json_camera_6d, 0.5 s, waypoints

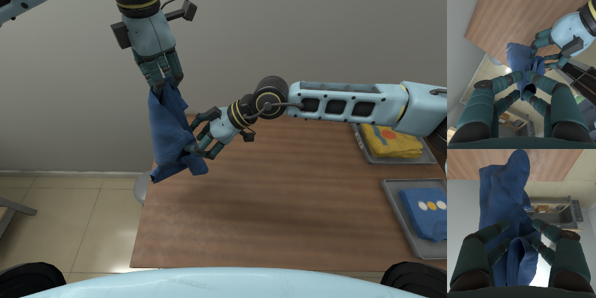R -73 -17 511, -74 37 56, 2 85 -53, 33, tips 19 -25 131, 19 24 131, -19 24 131, -19 -24 131. L -122 -133 407, 0 54 84, 59 68 -43, 0, tips 19 10 128, 19 -6 127, -19 -8 129, -19 8 128. Base. Head 0 57. Camera 793, 0 -54 -84
{"right": {"position": [-0.073, -0.017, 0.511], "rotation": [0.674, 0.381, 0.633, 0.022, 0.846, -0.533], "gripper": 0.033, "thumb": [0.019, -0.025, 0.131], "index": [0.019, 0.024, 0.131], "middle": [-0.019, 0.024, 0.131], "ring": [-0.019, -0.024, 0.131]}, "left": {"position": [-0.122, -0.133, 0.407], "rotation": [0.807, -0.496, 0.320, 0.590, 0.681, -0.434], "gripper": 0.000, "thumb": [0.019, 0.010, 0.128], "index": [0.019, -0.006, 0.127], "middle": [-0.019, -0.008, 0.129], "ring": [-0.019, 0.008, 0.128]}, "base": [0.000, 0.000, 0.000], "head": [-0.001, 1.001]}

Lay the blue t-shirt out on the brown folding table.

{"right": {"position": [-0.075, -0.015, 0.510], "rotation": [0.674, 0.382, 0.633, 0.023, 0.845, -0.534], "gripper": 0.038, "thumb": [0.019, -0.028, 0.131], "index": [0.019, 0.027, 0.131], "middle": [-0.019, 0.027, 0.131], "ring": [-0.019, -0.027, 0.131]}, "left": {"position": [-0.121, -0.134, 0.407], "rotation": [0.808, -0.496, 0.319, 0.590, 0.681, -0.433], "gripper": 0.000, "thumb": [0.019, -0.011, 0.117], "index": [0.019, 0.022, 0.108], "middle": [-0.019, 0.024, 0.106], "ring": [-0.019, -0.024, 0.106]}, "base": [0.000, 0.000, 0.000], "head": [-0.002, 1.002]}
